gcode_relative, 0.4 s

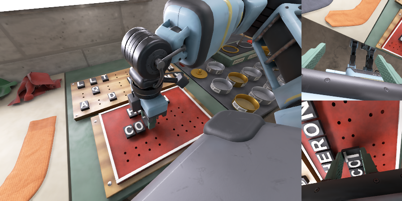R 383 -168 859, 0 0 -100, -98 19 0, 37. L 378 210 1134, 0 0 -100, 0 -100 0, 110. Base. Head -38 48. Camera 216 -48 1171, 53 -41 -74, -61 -79 0

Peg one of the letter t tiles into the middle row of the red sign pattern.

T1 G91 G1 X-0.1 Y-0.1 Z-13.1 A0.0 B0.0 C-0.5 S0.0
